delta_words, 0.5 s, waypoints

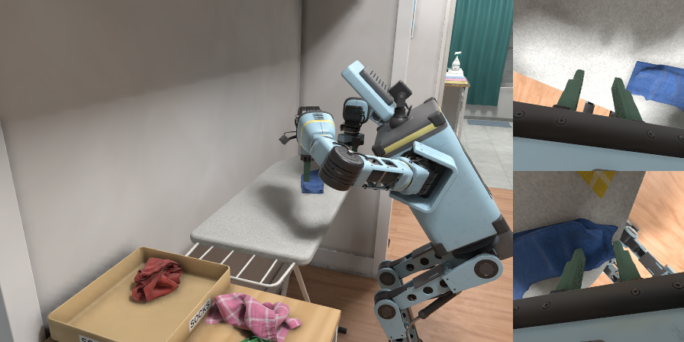R 399 553 1733, -4 100 -2, 88 5 46, 40. L 172 487 1361, -1 100 1, 12 -1 99, 40. Base. Camera 1466, 0 33 95, 100 1 0

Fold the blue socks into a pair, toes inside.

R down 9 tipaway 0 L left 13 up 11 near 53 tipaway 0
